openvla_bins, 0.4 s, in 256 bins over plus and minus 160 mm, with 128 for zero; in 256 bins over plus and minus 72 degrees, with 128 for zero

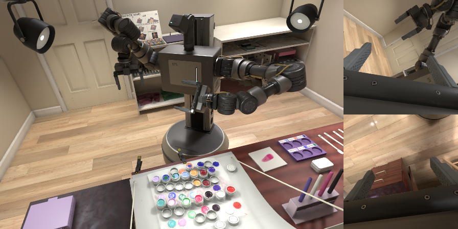R -210 -149 1068, 9 82 57, 99 -13 4, 110. L 40 -88 928, -87 -21 44, 28 -96 9, 110. Base. Camera 623, -8 -82 -57

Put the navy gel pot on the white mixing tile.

129 128 127 128 127 127 255 129 128 128 128 128 128 255 138 128 131
